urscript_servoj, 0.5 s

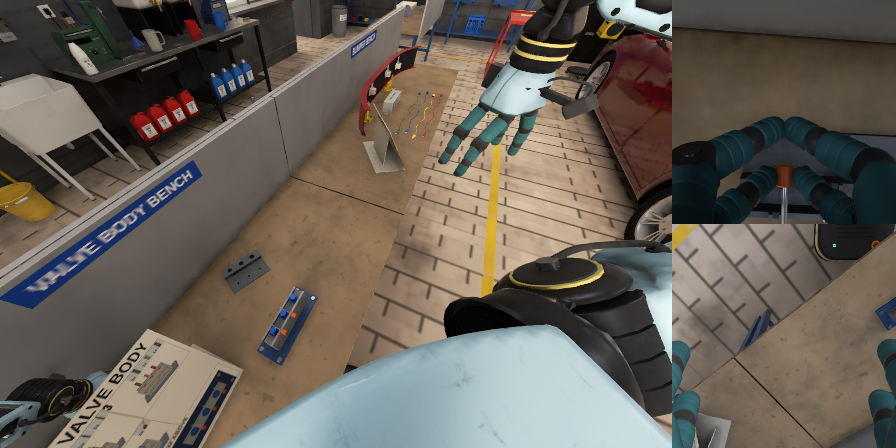R joints 34 121 -15 116 -57 98 105, 314 -419 556, 0 0 -100, 0 100 0, 112, tips 19 -66 131, 19 66 131, -19 66 131, -19 -66 131. L joints 63 64 -122 74 -106 28 -20, 393 493 44, 14 13 -98, 66 -75 0, 0, tips 19 7 130, 19 -7 130, -19 -11 131, -19 13 131. Torso joints 923. Base. Camera 120 -33 796, 55 -27 -79, -45 -90 0
servoj([0.5942, 2.1115, -0.2531, 2.0220, -0.9891, 1.7134, 1.8346]) # right
rq_move(0) # right
set_thumb([0.019, -0.066, 0.131]) # right
set_index([0.019, 0.066, 0.131]) # right
set_middle([-0.019, 0.066, 0.131]) # right
set_ring([-0.019, -0.066, 0.131]) # right
servoj([1.1051, 1.1128, -2.1281, 1.2901, -1.8485, 0.4872, -0.3438]) # left
rq_move(255) # left
set_thumb([0.019, 0.007, 0.130]) # left
set_index([0.019, -0.007, 0.130]) # left
set_middle([-0.019, -0.011, 0.131]) # left
set_ring([-0.019, 0.013, 0.131]) # left
set_torso([0.923])
set_base([0.000, 0.000, 0.0000])

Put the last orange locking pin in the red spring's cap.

servoj([0.5916, 2.1112, -0.2492, 2.0195, -0.9883, 1.7152, 1.8344]) # right
servoj([1.2395, 0.9514, -2.0543, 1.3889, -1.8962, 0.8855, 0.4842]) # left
set_thumb([0.019, 0.005, 0.130]) # left
set_index([0.019, -0.003, 0.129]) # left
set_middle([-0.019, -0.006, 0.129]) # left
set_ring([-0.019, 0.008, 0.129]) # left
set_torso([0.922])
set_base([0.000, 0.000, 0.0002])
